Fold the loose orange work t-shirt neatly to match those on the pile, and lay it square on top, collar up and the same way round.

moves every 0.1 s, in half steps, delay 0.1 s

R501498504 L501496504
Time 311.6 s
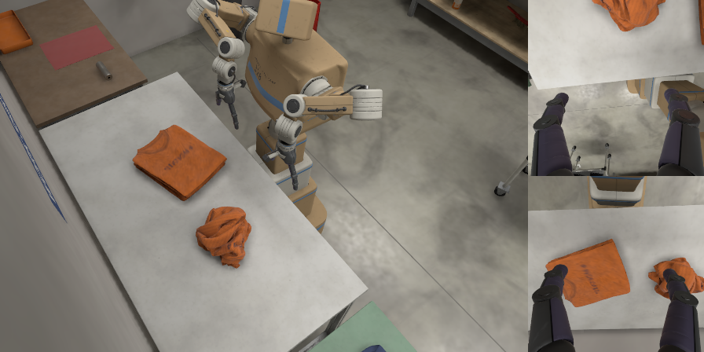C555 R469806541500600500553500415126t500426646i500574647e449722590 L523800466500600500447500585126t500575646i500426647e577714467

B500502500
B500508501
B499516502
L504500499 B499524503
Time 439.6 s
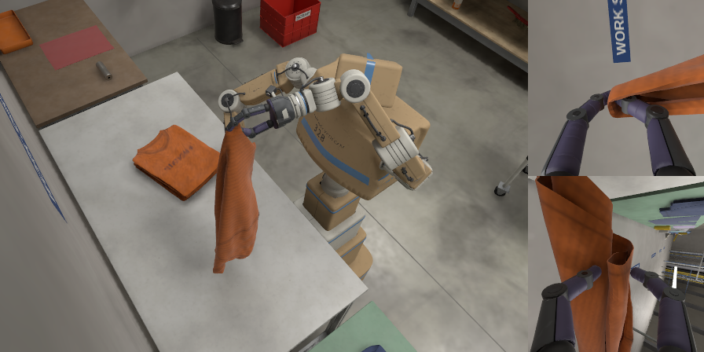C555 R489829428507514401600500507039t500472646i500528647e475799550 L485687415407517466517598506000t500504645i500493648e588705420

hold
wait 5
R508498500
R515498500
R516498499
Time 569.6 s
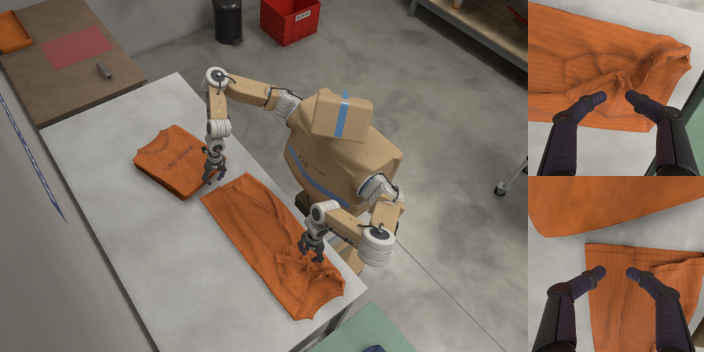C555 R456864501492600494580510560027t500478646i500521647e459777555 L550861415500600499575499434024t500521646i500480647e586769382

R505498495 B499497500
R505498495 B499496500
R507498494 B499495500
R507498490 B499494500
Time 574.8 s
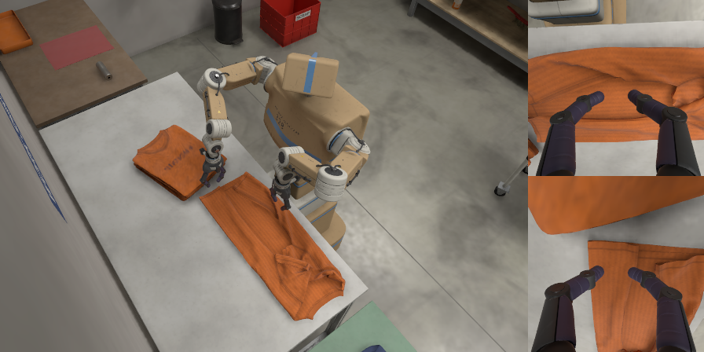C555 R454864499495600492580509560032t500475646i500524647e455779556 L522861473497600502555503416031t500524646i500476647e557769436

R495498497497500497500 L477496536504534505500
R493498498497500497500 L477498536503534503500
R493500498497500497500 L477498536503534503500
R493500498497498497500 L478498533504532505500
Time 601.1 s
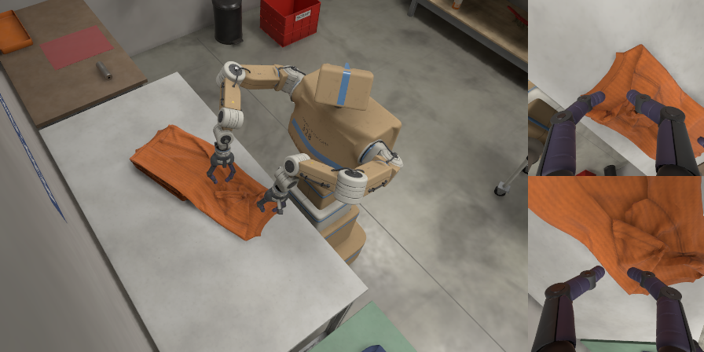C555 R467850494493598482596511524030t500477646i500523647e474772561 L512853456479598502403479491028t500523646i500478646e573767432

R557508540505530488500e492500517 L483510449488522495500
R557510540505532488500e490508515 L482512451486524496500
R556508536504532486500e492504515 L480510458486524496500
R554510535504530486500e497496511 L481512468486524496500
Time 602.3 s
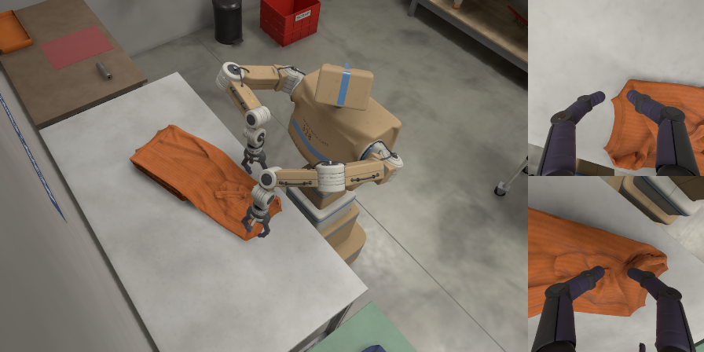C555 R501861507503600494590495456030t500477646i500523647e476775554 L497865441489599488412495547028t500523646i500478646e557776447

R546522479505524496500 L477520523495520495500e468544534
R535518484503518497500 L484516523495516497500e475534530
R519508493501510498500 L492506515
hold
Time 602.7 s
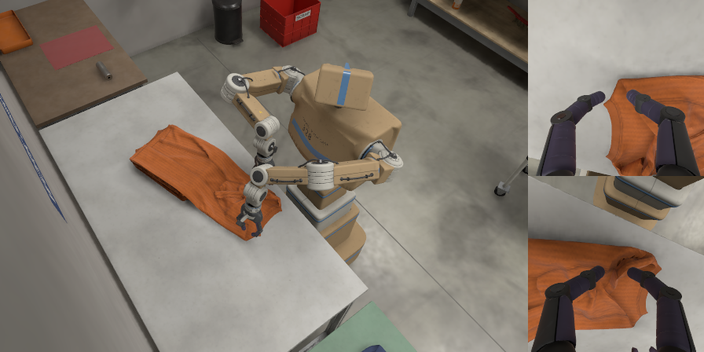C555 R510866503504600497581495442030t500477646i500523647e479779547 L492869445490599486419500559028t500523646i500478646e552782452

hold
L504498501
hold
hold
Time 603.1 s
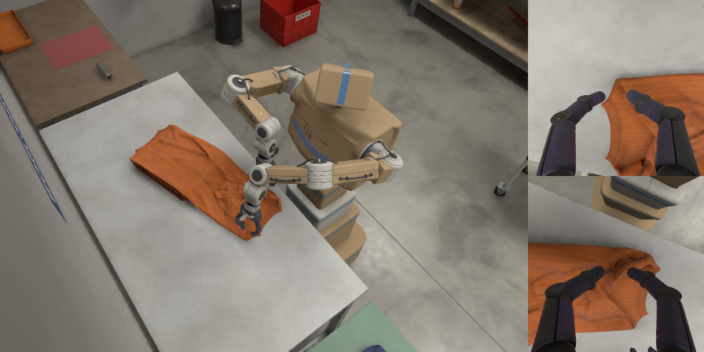C555 R510866503505600497581494441030t500477646i500523647e479779547 L492869445490598486419500559028t500523646i500478646e552782452

R502498499 L504498499
R501498498 L506498498
hold
hold
hold
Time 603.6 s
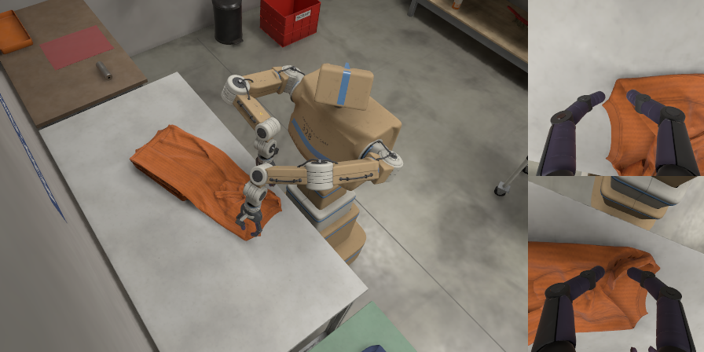C555 R510866502505600497581494441030t500477646i500523647e479779547 L493869445490598486419500559028t500523646i500478646e553782452

R504498501500492500500t500502500i500496499 L502498501
R506498498498484501500t500506498i500491497
R507500496498474501500t500502500i500496499 L503500503
R509502495496466501500t500499501i500502501 L503502503
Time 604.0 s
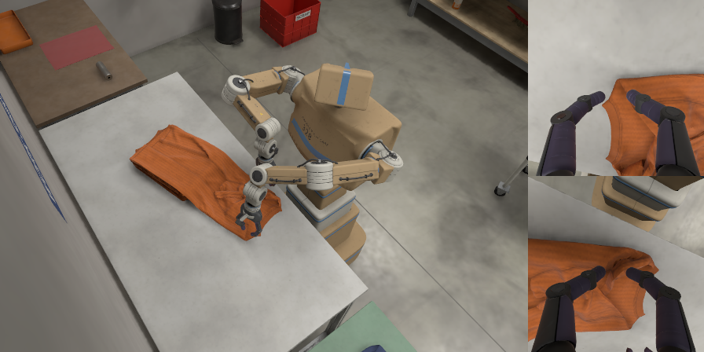C555 R511866502505600497587494451020t500480645i500517645e480779546 L492869445490598486419500558028t500523646i500478646e553782452

R511502495496462501500i500505502 L501502504
R511500495497462503500 L501502504
R510500493497462503500t500499500 L503502503e494518502
R510502493496462501500 L503502503
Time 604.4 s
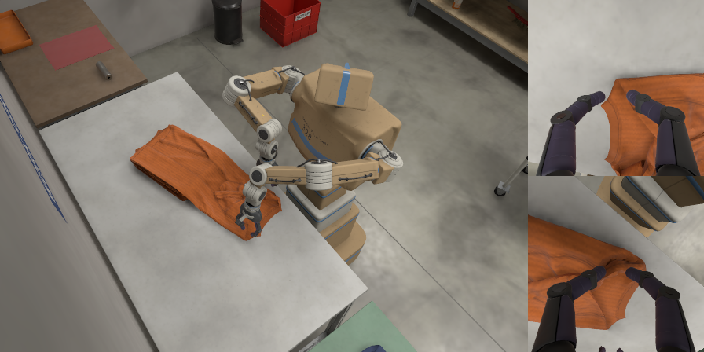C555 R512867501504600496596495473027t500478646i500522647e481778544 L492870446490598486419500559028t500523646i500478646e552783452

R511502495496460501500 L503502503
R509502495496462501500e507492496 L501502504
R511502495496462501500
R511500495498462501500 L503500503
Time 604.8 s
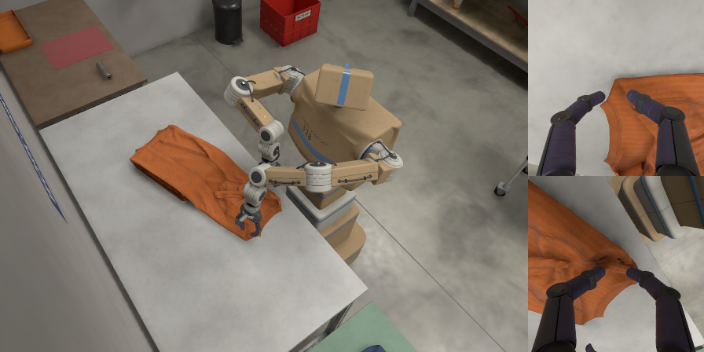C555 R514868499505600495600495502028t500477646i500522647e483777543 L492871446490598486419500558028t500523646i500478646e552785452

R511500495498462501500 L503502503
R509502493496462501500 L501502504
R509502493496462501500 L501502502
R511502495496464501500 L503502503
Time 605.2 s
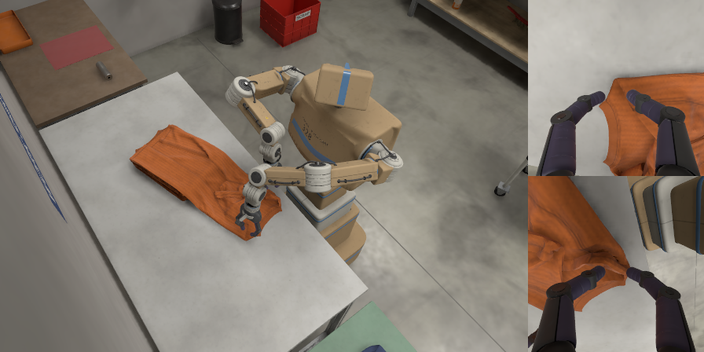C555 R516869497506600495595496530028t500477646i500522647e484777542 L492872446490598486419500558028t500523646i500478646e551785452

R511502495496464501500 L503502503
R511500495496462501500
R511500495496462501500 L503500503
R511502495496462501500 L503502503
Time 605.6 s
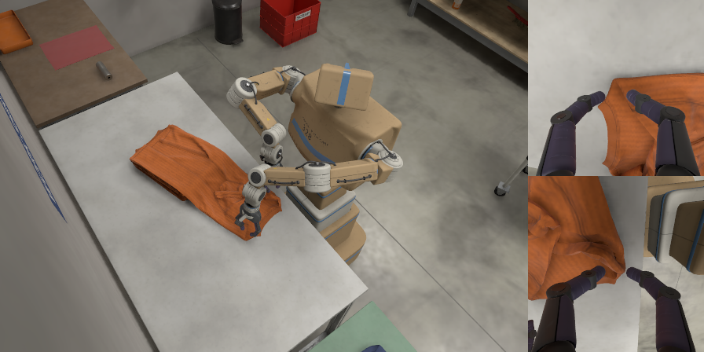C555 R518870496507600494583498555028t500477646i500522647e486777540 L492873447490598486419500558028t500523646i500478646e551786452

R509502493496462501500 L501502504
R509502493496462501500 L501502504
R511500495496462501500 L503502503
R511500495498464501500 L503502503
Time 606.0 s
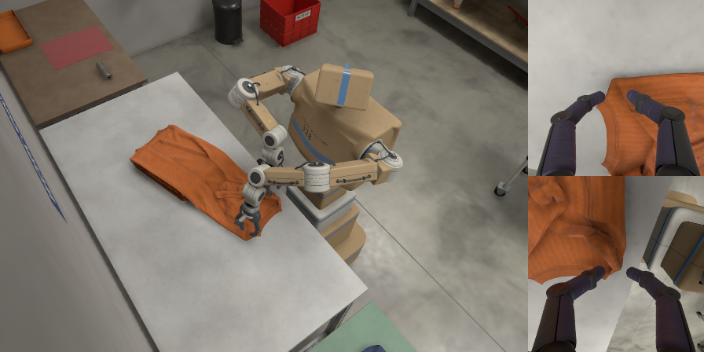C555 R520871494508599494565500576028t500477646i500522647e487776539 L491874447490598486419500559028t500523646i500478646e551787453

R509500495498470501500
R506500498498478501500 L502500501
R504500499498488501500
Re502496499
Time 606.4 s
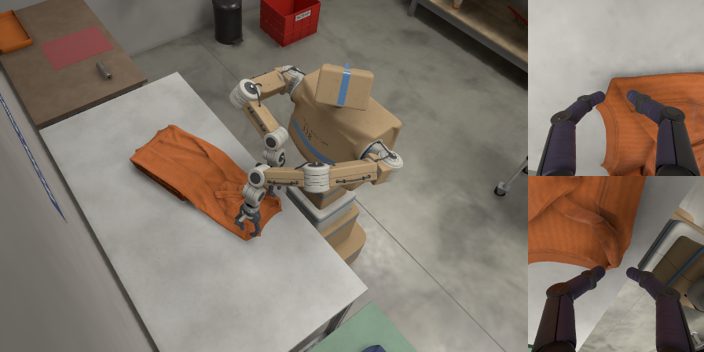C555 R521871493509599494549501587028t500477646i500522647e489776538 L491875447490598486419500558028t500523646i500478646e551787453

R501498502
hold
L502498501
R502502501 L502502501
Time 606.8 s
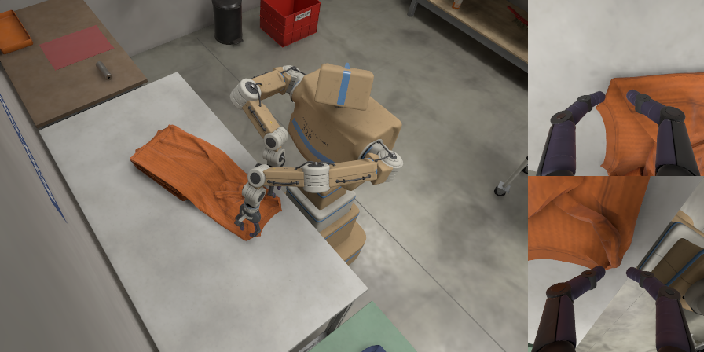C555 R521871493509599494548501588028t500477646i500522647e489775538 L491875447490598486419500558028t500523646i500478646e551787453

R504508499 L502506501
R504516499 L502512501
R504520499 L502516501
R506522498 L503520503
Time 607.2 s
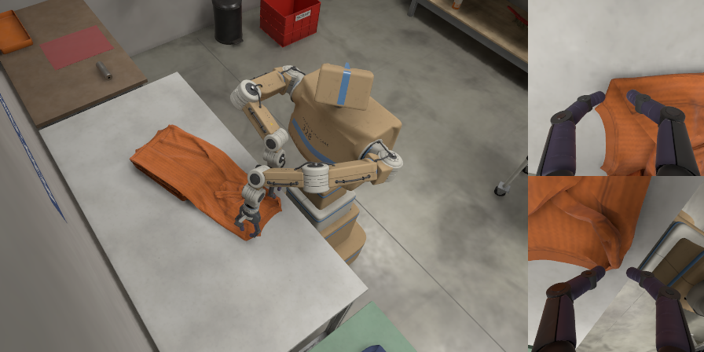C555 R521874493509599494548501588028t500477646i500522647e489778537 L491877447490598486419500558028t500523646i500478646e550789453

R506522498 L503520503
R506524498 L503518503e495530504
R504522499 L502518501e495532504
R504518499 L504516501e497522505
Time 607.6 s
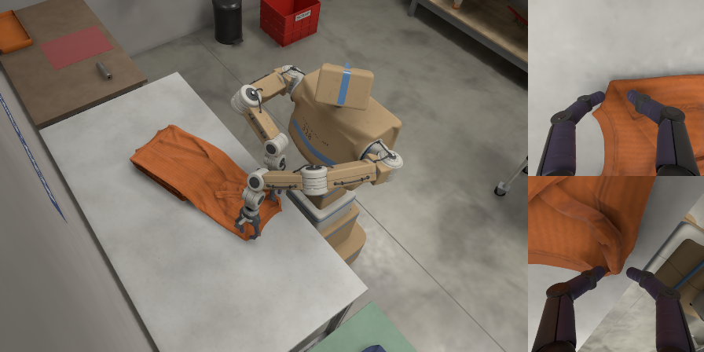C555 R522879492509599494548501588028t500477646i500522647e490781534 L491881448490598486419500558028t500523646i500478646e549793453

R504514501 L502512501e497516505
L502502501e499508504
Le499506502
R500496500 L502494501500500500500
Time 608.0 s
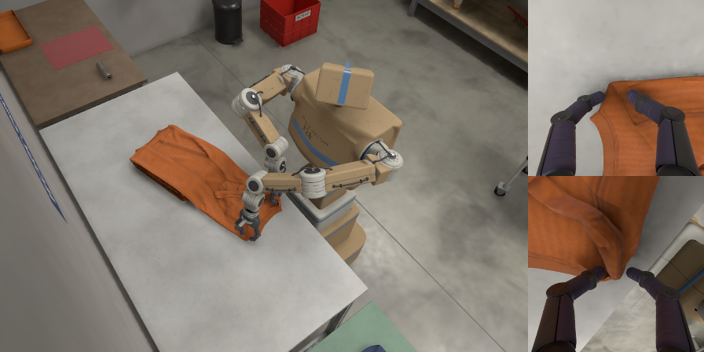C555 R522882492509599494548501588028t500477646i500522647e490782534 L491884448490598486419500558028t500523646i500478646e549795453

hold
hold
hold
L504500501
L504502501
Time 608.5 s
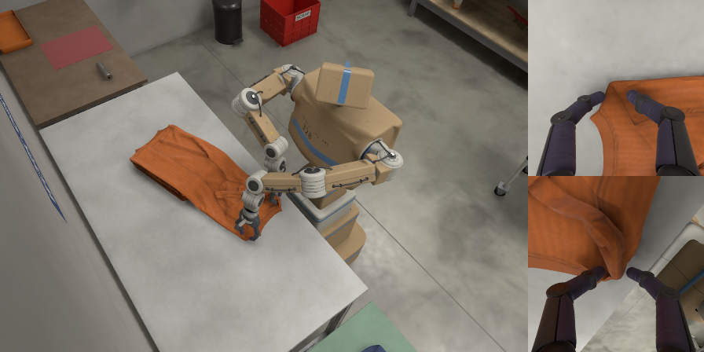C555 R522882492509599494548501588028t500477646i500522647e490783534 L491884448490599486419500559028t500523646i500478646e549795454

hold
L502500501
L503502503
hold
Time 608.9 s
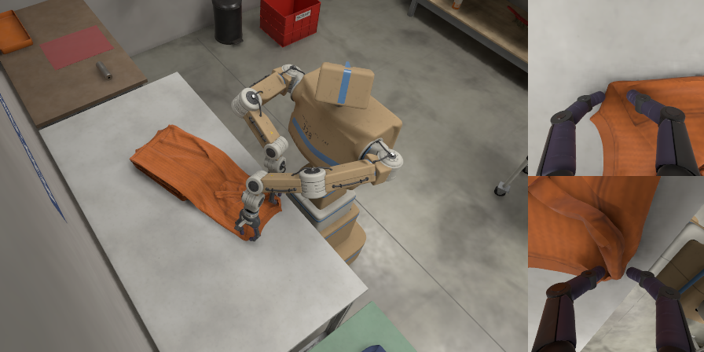C555 R522882492509599494548501588028t500477646i500522647e490783534 L491885448490599486419500559028t500522646i500478646e549796454

hold
L504500501t500501500
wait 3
R502500501t500505500i500495500
R502502501
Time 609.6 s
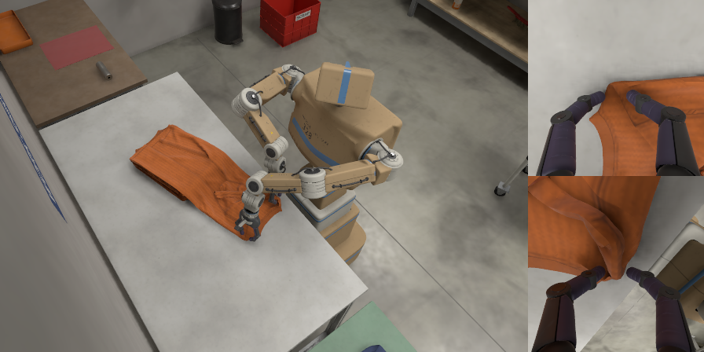C555 R522882492509599494548501588026t500478646i500521647e490783534 L491885448490599486419500559028t500522646i500478646e549796454

Rt500505500i500495500
Rt500505500i500495500
R501498502t500505500i500495500
Rt500505500i500495500
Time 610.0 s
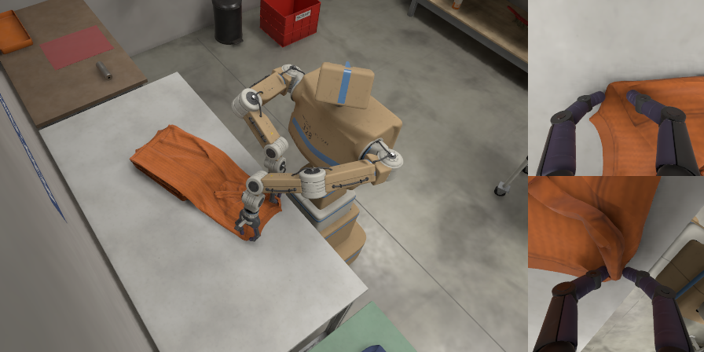C555 R522883492509599494548501588013t500485646i500515647e490783534 L491885448490599486419500559028t500522646i500478646e549796454

Rt500505500i500494500
Rt500505500i500494500 Lt500498500i500503500
Rt500505500i500494500 Lt500496500i500505500
Rt500505500i500494500 Lt500496500
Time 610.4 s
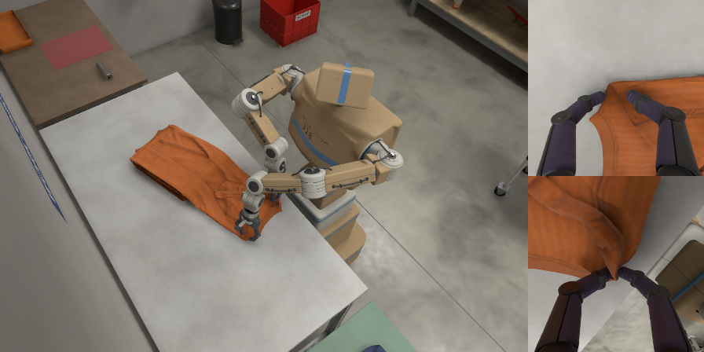C555 R522883492509599494548501588001t500491646i500509647e490783534 L491885448490599486419500559024t500521646i500480646e549796454

Rt500506500i500493499 Lt500496500i500505500
Rt500507499i500492499 L504500501t500496500i500505500
Rt500506497i500491496 Lt500496500i500505500
Rt500520490i500471484 Lt500496500i500505500
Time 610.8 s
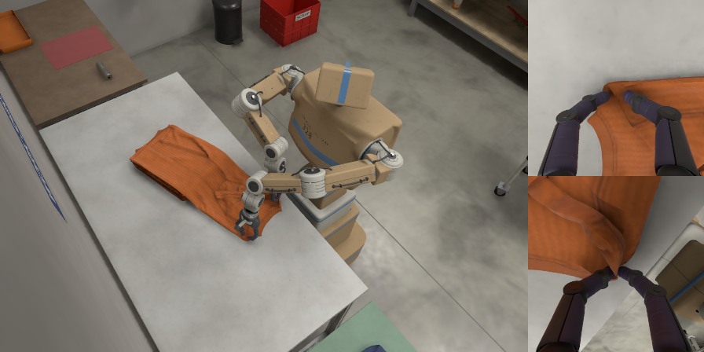C555 R522883492509599494548501588000t500492648i500509649e490783534 L491885448490599486419499559014t500516646i500486647e549796454

Rt500531480i500456468 Lt500496500i500505500
Rt500536475i500451460 Lt500496500i500505500
Lt500496500i500505500
Lt500496500i500505500
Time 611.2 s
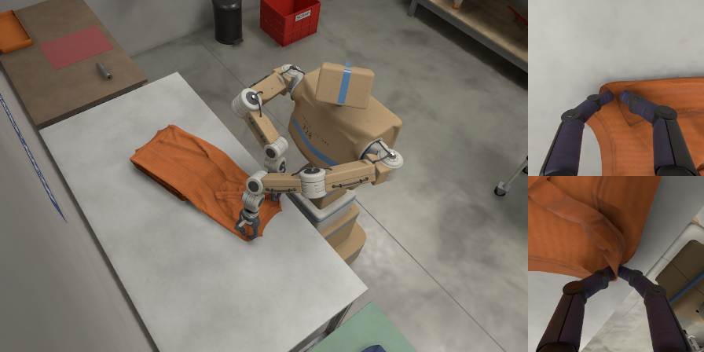C555 R522883492509599494548501588000t500493647i500509648e490783534 L491885448490599486419499559004t500512646i500492647e549796454

L504502501t500496500i500505500
Lt500500501i500506500
Lt500501500i500506499
Rt500533477 L506502500t500496499i500507497
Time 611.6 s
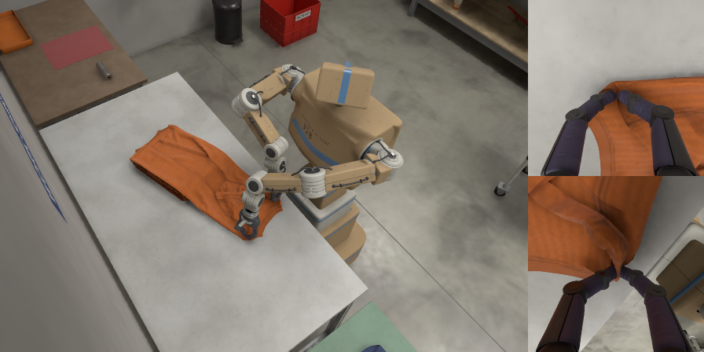C555 R522883492508599494548501588000t500496646i500510649e490783534 L491885448489598486419500559001t500511646i500494648e549796454

Ri500449459 Lt500483492i500525486
L504500501t500471483i500539471
L504500501t500466478i500545462
Rt500529480i500449458
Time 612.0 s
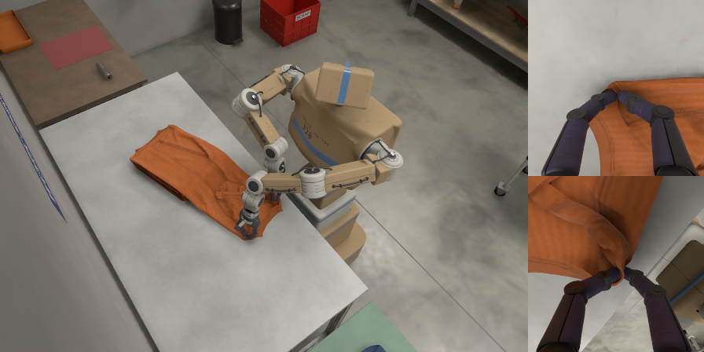C555 R522883492509599494548501588000t500499644i500510649e490783533 L491885448490599486419500559000t500511646i500494647e549796454

hold
hold
L504502501
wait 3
L504500501
hold
L504502501
hold
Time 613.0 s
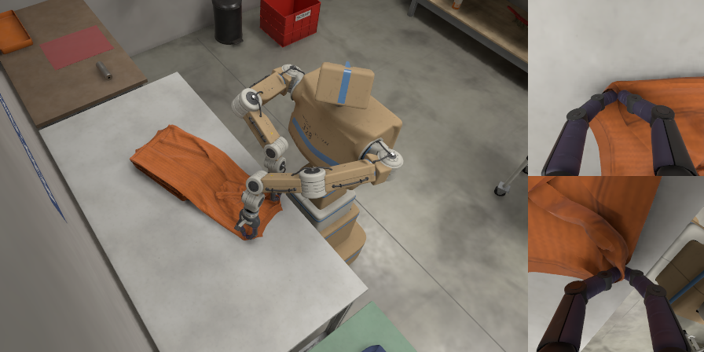C555 R522883492509599494548501588000t500499644i500510649e490783534 L491885448490599486419500559000t500511646i500495647e549796454

hold
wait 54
R502492501 L504494501501500502500
R501486502 L502486499501500504500
R499478504 L498476499500500506500i500544463
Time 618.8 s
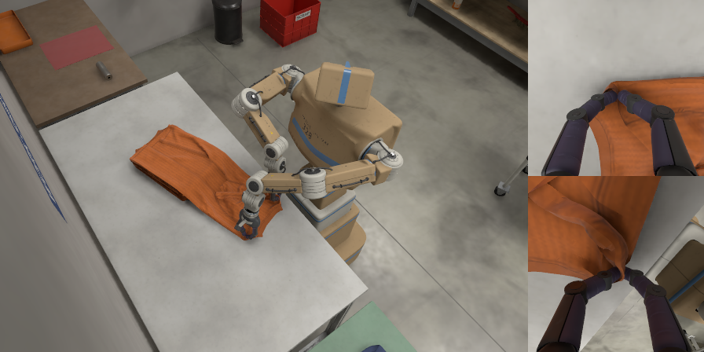C555 R522881492509599494548501588000t500499644i500510649e490782534 L491883448488598487419498559000t500511646i500495647e550795452

R500472506 L496468499501500510500
R500470508 L494464502501500512500
R498470507499502498500 L494466500503500510500
R494470508499502496500 L490466501502500508500
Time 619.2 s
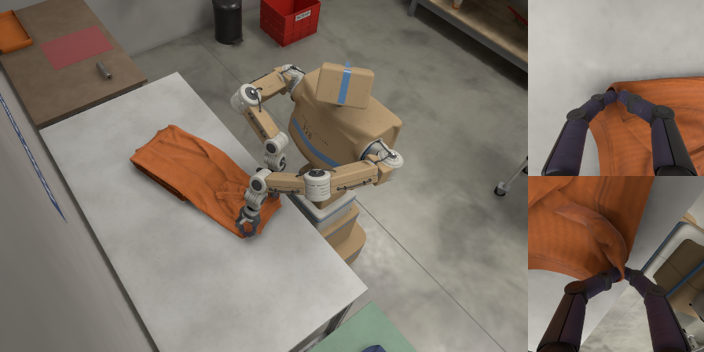C555 R522876493509599494549501587000t500499644i500510649e489779537 L489877447481597488419492559000t500511646i500495647e552790447

R491472511498502494500 L488468501500500508500
R489472512498504492500 L487468504500498508500
R489472512498504492500 L487470504500498508500
R491476511498504494500 L488476503500500506500
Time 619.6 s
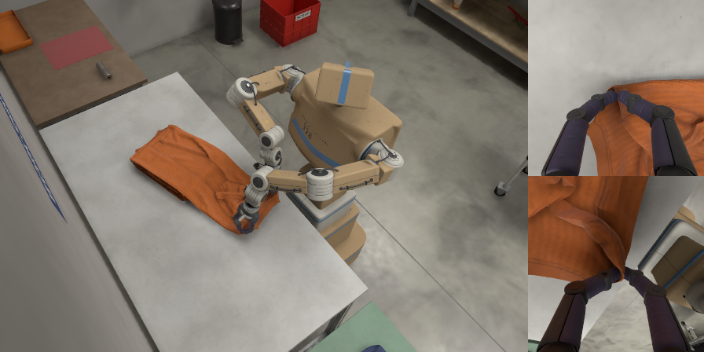C555 R519870495513599492551501586000t500499644i500510649e484776542 L485871448476596488420487558000t500511646i500495647e553787446

R494484508499502496500 L492482502500500506500
R497490505 L496488501
hold
hold
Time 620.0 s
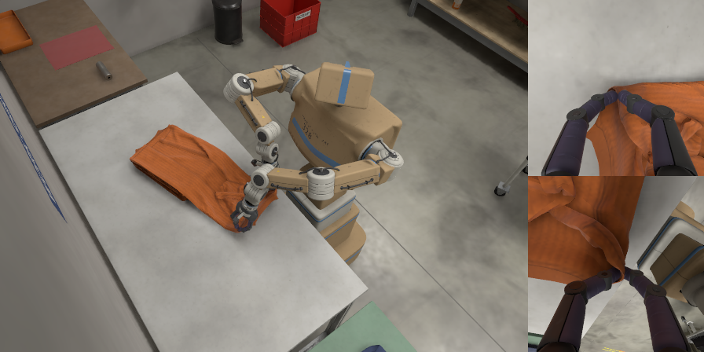C555 R518868496515598491551500586000t500499644i500510649e482775545 L484869448473595488420485558000t500511646i500495647e554786446

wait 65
Li500543464
hold
hold
hold
hold
hold
hold
hold
hold
hold
hold
hold
hold
hold
hold
hold
R500490500498500499500 L500488500499500502500
R496482501498502499500 L497480497497500503500
R494472500497502497500 L492470494495498505500
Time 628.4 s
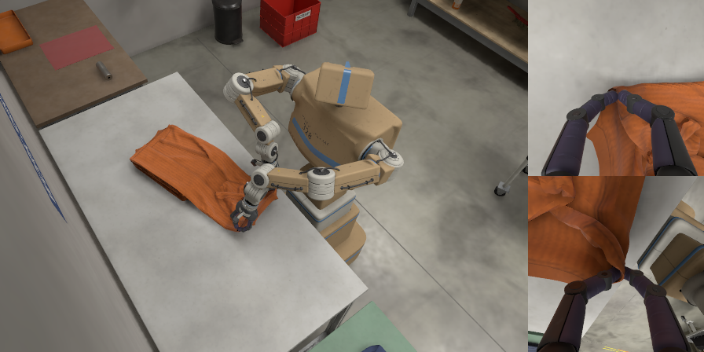C555 R518867496516598490552501586000t500499644i500510649e482774546 L483867447472595487420484558000t500511646i500495646e554785446

R491466498495502497500 L490462493494498508500
R489462499495504495500 L488458493494498510500
R489460499495504495500 L488458493493498510500
R489458497495504495500 L487456491493498510500
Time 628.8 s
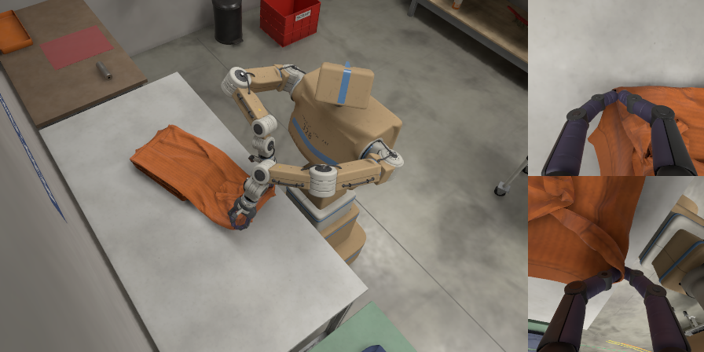C555 R515859495518597486554502584000t500499644i500510649e479771551 L480860445466592482420482558000t500511646i500496646e555781447

R488460495497502497500 L489458491492498509500
R488460495497502497500 L489458491492498509500
R488458495495504495500 L489458491492498509500
R488458495495504495500e500480521 L487456491490498509500
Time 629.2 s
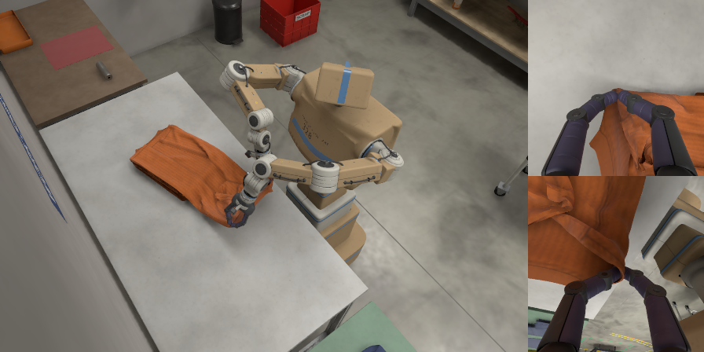C555 R512851494521596482556504583000t500499644i500510649e478768556 L477851443461589477421480558000t500511646i500496646e556777448

R488460495495502497500e501480518 L487460491490498507500
R491466496497502497500 L491466492491498507500
R493474496497502497500 L494474493495498505500
R498486499
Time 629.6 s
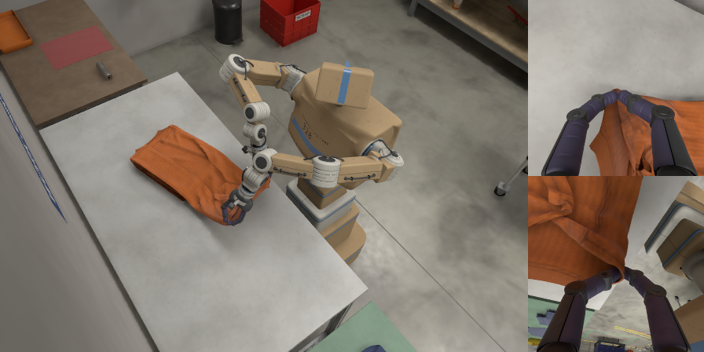C555 R510844492523595479557505582000t500499644i500510649e478764559 L474844441457586471421480557000t500511646i500496646e556774450

R502494499 L502494499
hold
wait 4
B500499500
B501491500
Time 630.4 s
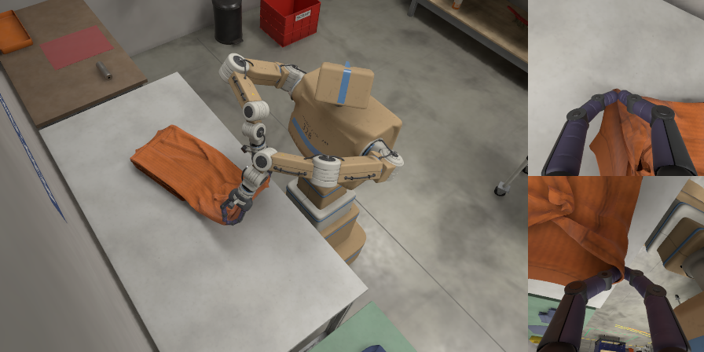C555 R510844492523595479557505582000t500499644i500510649e478764560 L474844441457585471421479557000t500511646i500496646e556774450

B503479500
B504467500
B506456500
B507446500
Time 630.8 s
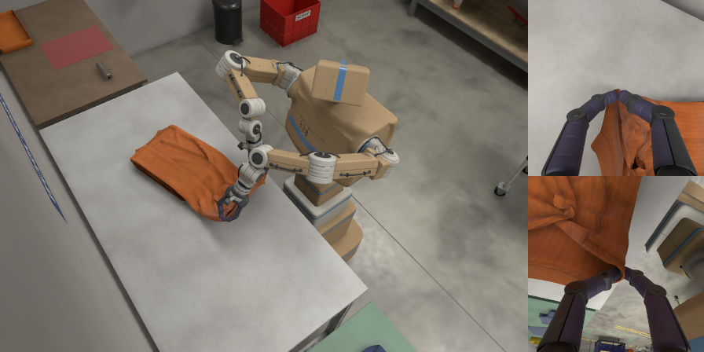C555 R503844500523595479557505582000t500499644i500510649e468764569 L467844448457585471421479557000t500511646i500496646e547774460

B508440500
B508437500
B508434500
B508435500
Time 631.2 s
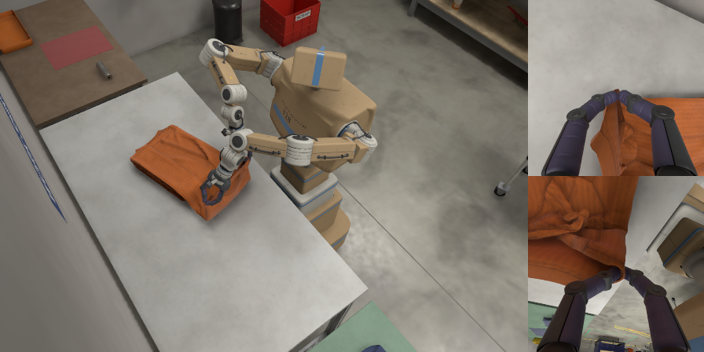C555 R485844518523595479557505582000t500499644i500510649e450764588 L449844467457585471421479557000t500511646i500496646e528774479

B508441499
B507448499
B506456500
B504466500
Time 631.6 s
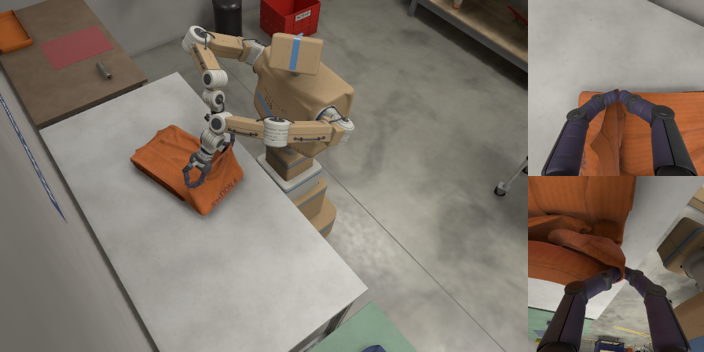C555 R466844537523595479557505582000t500499644i500510649e434764604 L430844486457585471421480557000t500511646i500496646e512773494

B503478500
hold
hold
hold
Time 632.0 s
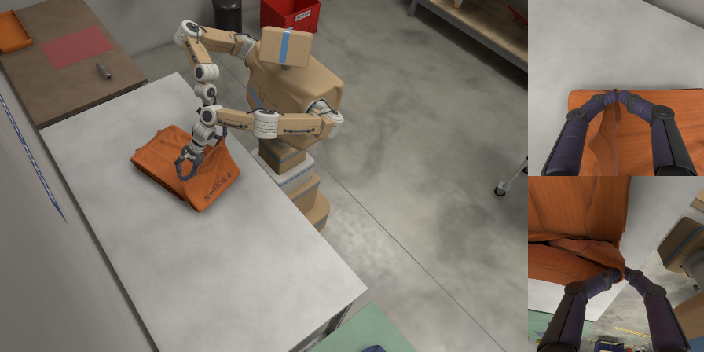C555 R462844541523595479557505582000t500499644i500510649e430764608 L426844490457585471421479557000t500511646i500496646e508773498

hold
hold
hold
hold
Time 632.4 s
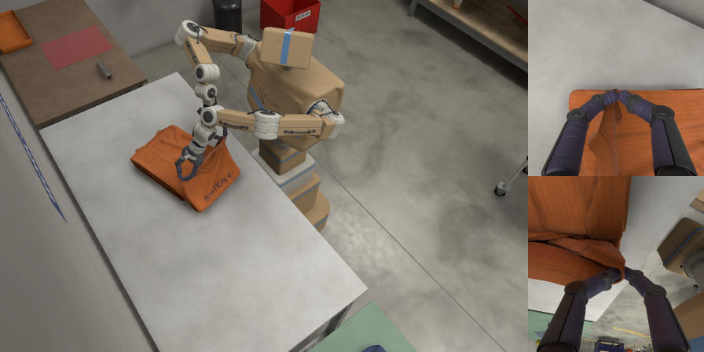C555 R462844541523595479557505582000t500499644i500510649e430764608 L426844490457585471421480558000t500511646i500496646e508774499

hold
hold
hold
hold
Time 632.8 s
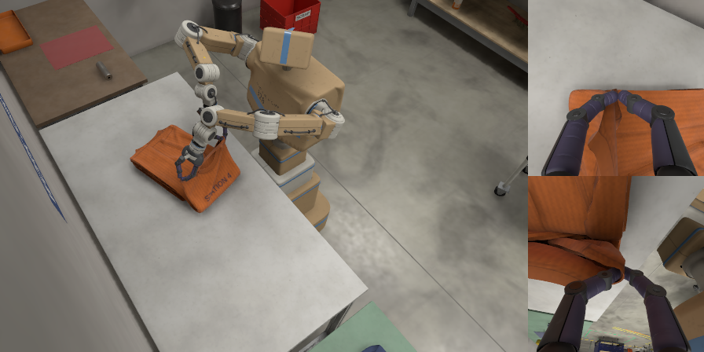C555 R462844541523595479557505582000t500499644i500510649e430764608 L426844490457585471421479557000t500511646i500496646e508774499

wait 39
B501497500
B504488500
B508476500
B511464500
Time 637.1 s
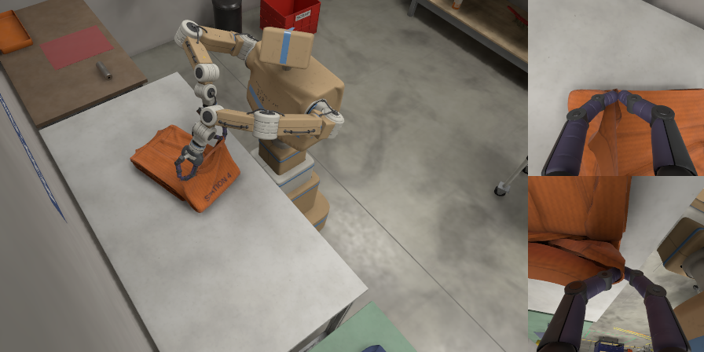C555 R460844542522595479557505582000t500499644i500510649e426764611 L424844491456585471421479557000t500511646i500496646e504774502

B514454500
B517447500
B519441501
B519439501
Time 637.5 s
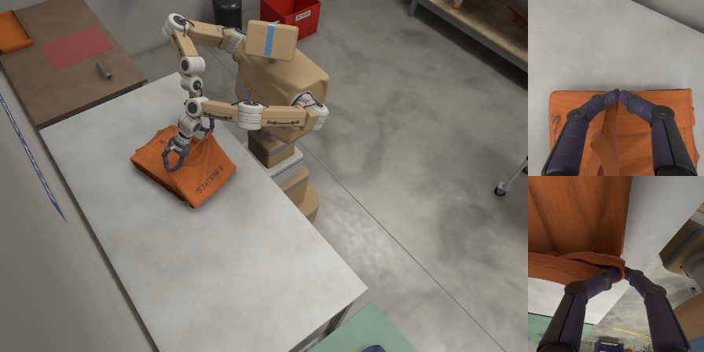C555 R442844555523595479557505582000t500499644i500510649e407764624 L406844504457585471421479558000t500511646i500496646e485774515

B519439500
B518443500
B516450500
B514458500
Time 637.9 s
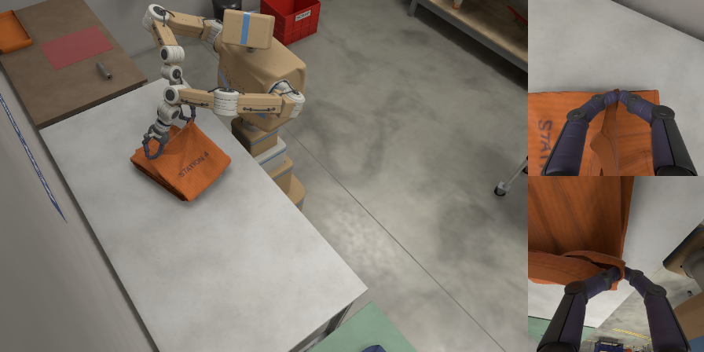C555 R421844571523595479557505582000t500499644i500510649e387764639 L385844519457585471421480557000t500511646i500496646e465773529

B509471500
B505483500
hold
hold
